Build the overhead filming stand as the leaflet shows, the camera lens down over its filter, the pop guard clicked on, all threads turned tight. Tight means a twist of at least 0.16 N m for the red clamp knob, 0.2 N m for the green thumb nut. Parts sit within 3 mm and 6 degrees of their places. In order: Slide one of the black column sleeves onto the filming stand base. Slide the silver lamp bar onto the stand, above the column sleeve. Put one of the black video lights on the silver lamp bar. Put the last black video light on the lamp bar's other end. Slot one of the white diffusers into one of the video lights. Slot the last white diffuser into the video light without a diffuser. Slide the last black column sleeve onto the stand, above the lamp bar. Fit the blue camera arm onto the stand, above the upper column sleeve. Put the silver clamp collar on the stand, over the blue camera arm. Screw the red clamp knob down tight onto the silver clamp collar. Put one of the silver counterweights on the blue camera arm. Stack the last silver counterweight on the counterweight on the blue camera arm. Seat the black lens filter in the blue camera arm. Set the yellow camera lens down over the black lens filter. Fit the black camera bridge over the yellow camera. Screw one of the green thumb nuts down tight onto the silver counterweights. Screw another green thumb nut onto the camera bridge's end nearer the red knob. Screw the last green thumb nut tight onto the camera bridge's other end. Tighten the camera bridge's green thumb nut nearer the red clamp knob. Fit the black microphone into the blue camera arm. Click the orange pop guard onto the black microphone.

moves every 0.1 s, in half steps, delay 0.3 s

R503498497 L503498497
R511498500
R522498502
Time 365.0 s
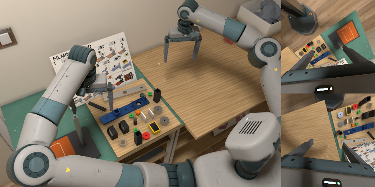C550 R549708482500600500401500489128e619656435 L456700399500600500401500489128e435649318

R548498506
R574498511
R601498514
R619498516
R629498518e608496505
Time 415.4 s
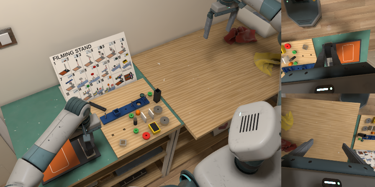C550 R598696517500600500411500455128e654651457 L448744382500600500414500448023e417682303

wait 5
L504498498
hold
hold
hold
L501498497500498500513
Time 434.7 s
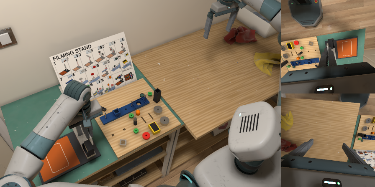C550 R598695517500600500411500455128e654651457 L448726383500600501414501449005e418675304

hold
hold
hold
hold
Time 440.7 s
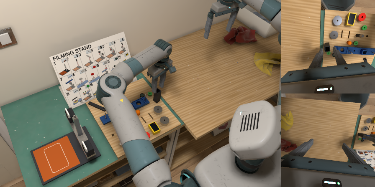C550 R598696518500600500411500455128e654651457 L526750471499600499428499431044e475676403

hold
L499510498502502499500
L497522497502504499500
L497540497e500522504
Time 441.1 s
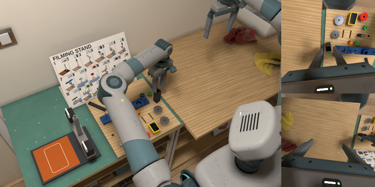C550 R598696517500600500411500455128e654651457 L526750472500600500428500430044e476676403

L497548497
L498548496
L500540496
L500524496
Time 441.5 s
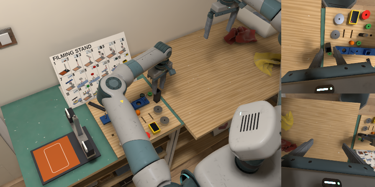C550 R598696517500600500411500455128e654651457 L526756472500600500427500431044e475679403

hold
L499500498
hold
L499498498500500500460
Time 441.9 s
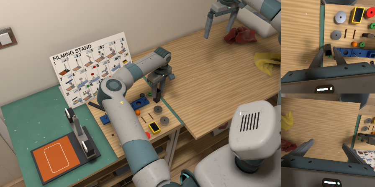C550 R598696517500600500410500455128e654651457 L526761472500600500427500431044e475682404

L499498498500500500460
L499498498500500500473
hold
hold
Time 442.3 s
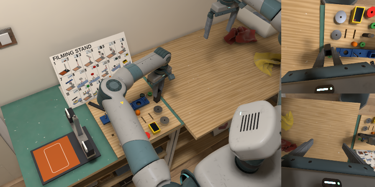C550 R598696517500600500411500455128e654651457 L526761472500600500427500431027e475682404

hold
hold
hold
hold
L498498496
L496498495
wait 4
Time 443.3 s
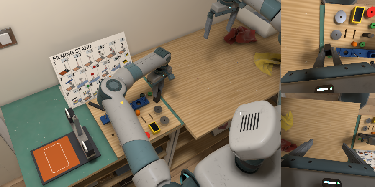C550 R598696517500600500411500455128e654651457 L526761472500600500427500431027e474682404

L498486496
L492472492
L474450478500502500500
L452434462
L430426445500504500500e434456449
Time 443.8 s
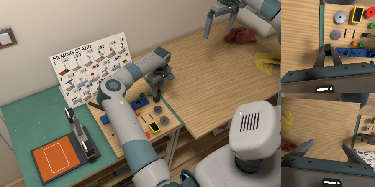C550 R598696518500600500411500455128e654651457 L525760472500600500427500431027e474681403

L416426433499506498500e422456437
L407428428499506498500e419458430
L407428426497506499500
L407430426498506501500
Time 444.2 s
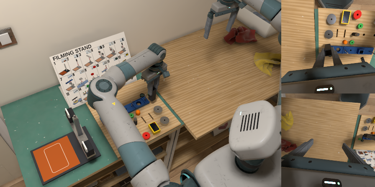C550 R598696517500600500411500455128e654651457 L515749464500600501426501433027e463674395

L407430426498506501500
L404430425498506501500
L403432423498506501500e439472415
L401432424498506501500
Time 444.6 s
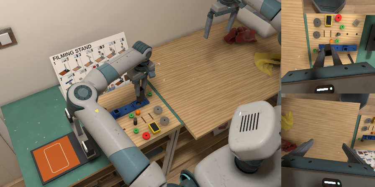C550 R598696517500600500411500455128e654651457 L499737452500600501423501436027e449667381

L401434424498506501500
L404432425498506501500
L404434425498506501500
L404434425498506501500e460488415
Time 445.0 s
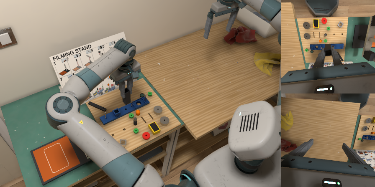C550 R598696517500600500411500455128e654651457 L482725439500600501421501439027e438663365

L403436423498506501500e465488415
L401436424498506501500e470490417
L404438425500506500500e473494420
L404438425500508500500e477496423
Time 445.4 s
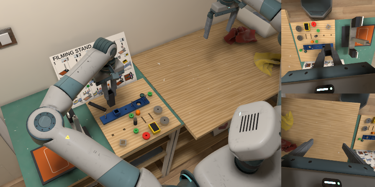C550 R598696517500600500411500455128e654651457 L465714427500600501419500442027e430660349

L404440425e480494426
L407452426498506501500e487486427
L413466432498506501500e490488435
L432482446
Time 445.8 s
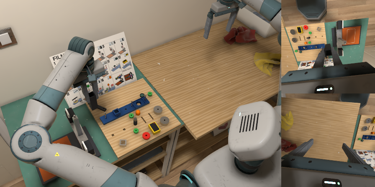C550 R598696517500600500411500455128e654651457 L448703414501600501416501445027e425659334

L454494463
L476500479
hold
hold
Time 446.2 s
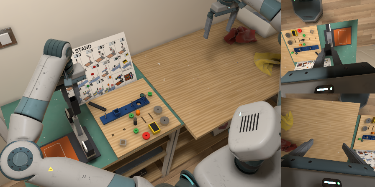C550 R598695517500600500410500455128e654651457 L435699404501600500415501448027e423659324

hold
hold
hold
hold
L504498498
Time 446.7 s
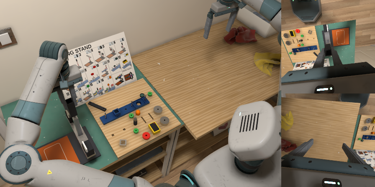C550 R598696517500600500411500455128e654651457 L434699403500600500415500448027e423659323

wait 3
L505500496501500502500
hold
L505506496503500501500
L506512498
L504516498
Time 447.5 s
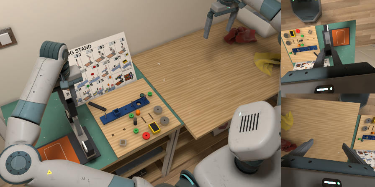C550 R598696517500600500411500455128e654651457 L434700403500600500415500447027e423659323

L502518499
L501518497
L501518497
L501518497
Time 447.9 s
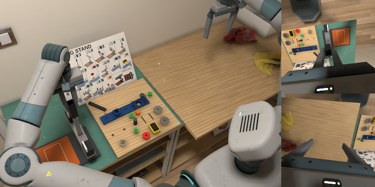C550 R598696517500600500411500455128e654651457 L434702403500600501415500447027e423661322

L502522499
L502534499
L501548497
L503566497
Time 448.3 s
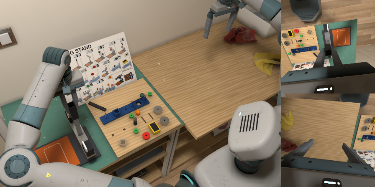C550 R598696517500600500411500455128e654651457 L434705403500600501415500448027e422662321

L501578497e491530495
L501586497e492530497
L503586497
L503584497
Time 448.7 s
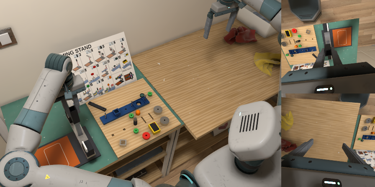C550 R598696517500600500411500455128e654651457 L434715403499600501415500447027e420667320

L503578497
L503564497
L503544497
L503524497
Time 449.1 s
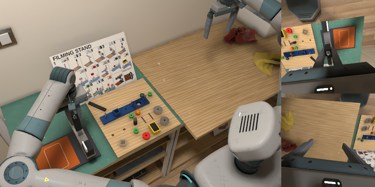C550 R598696517500600500410500455128e654651457 L434730403499600501415500448027e419673319

hold
hold
L503500497500500500513
hold
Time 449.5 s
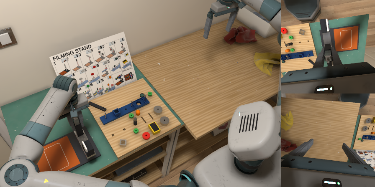C550 R598696517500600500411500455128e654651457 L434737403500600501415500448027e418675319

hold
hold
hold
hold
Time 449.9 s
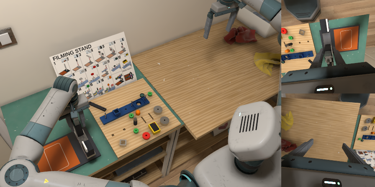C550 R598696517500600500411500455128e654651457 L434738403500600501415500448040e418676318

hold
L502486499
L502470499
L502440499
L501414497e509462511
L502390499e513450516
